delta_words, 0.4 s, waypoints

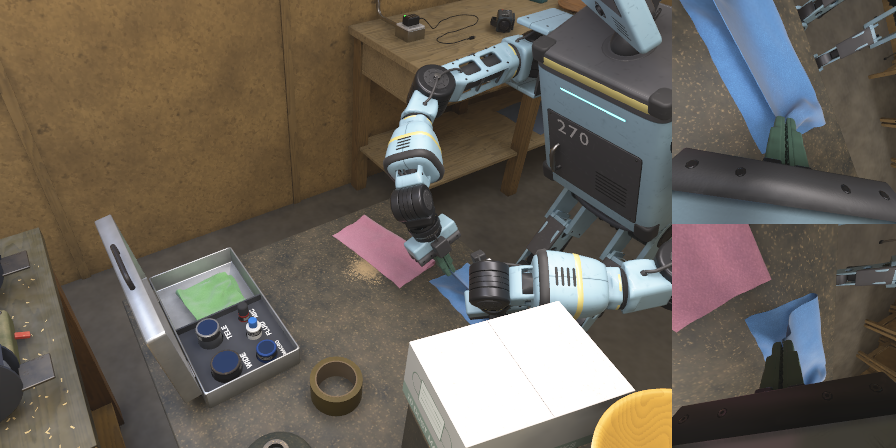R 251 870 869, 47 88 -3, 79 -40 46, 2. L 339 870 732, 36 85 38, 93 -32 -15, 1. Base. Camera 930, 0 65 76, 100 0 0

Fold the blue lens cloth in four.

R left 8 down 14 near 1 tipaway 1 tipright 1 open 1 L left 10 down 12 near 2 ccw 2 tipright 2 open 1
